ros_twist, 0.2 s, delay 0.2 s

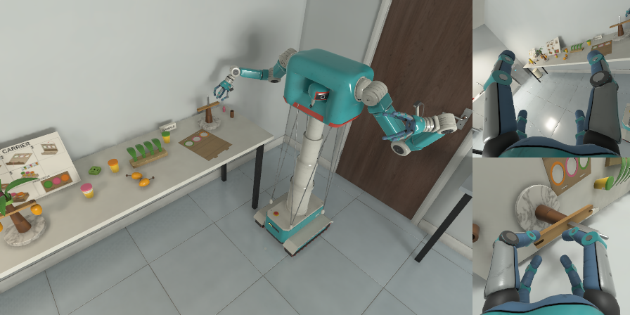R 256 -673 200, 56 -14 -82, 39 -82 41, 48, tips 0 -31 122, 30 0 122, 0 30 122, -31 0 122. L 187 468 522, 72 -69 -13, -66 -73 21, 126, tips 0 73 123, 73 0 123, 0 -73 123, -73 0 123. Base. Camera 1326 840 1163, -49 -59 -64, -78 62 2

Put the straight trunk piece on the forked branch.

right_twist: {linear: {x: -0.179, y: 0.048, z: -0.097}, angular: {x: 0.45, y: 0.31, z: -1.08}}
right_gripper: {position: 0.050}
right_thumb: {thumb_x: 0.000, thumb_y: -0.005, thumb_z: 0.005}
right_index: {index_x: 0.011, index_y: 0.000, index_z: 0.006}
right_middle: {middle_x: 0.000, middle_y: 0.011, middle_z: 0.005}
right_ring: {ring_x: -0.007, ring_y: 0.000, ring_z: 0.006}
left_twist: {linear: {x: 0.000, y: 0.000, z: 0.000}, angular: {x: 0.00, y: 0.00, z: 0.00}}
left_gripper: {position: 0.126}
left_thumb: {thumb_x: 0.000, thumb_y: 0.000, thumb_z: 0.000}
left_index: {index_x: 0.000, index_y: 0.000, index_z: 0.000}
left_middle: {middle_x: 0.000, middle_y: 0.000, middle_z: 0.000}
left_ring: {ring_x: 0.000, ring_y: 0.000, ring_z: 0.000}
cmd_vel: {linear: {x: 0.000, y: 0.000}, angular: {z: 0.00}}
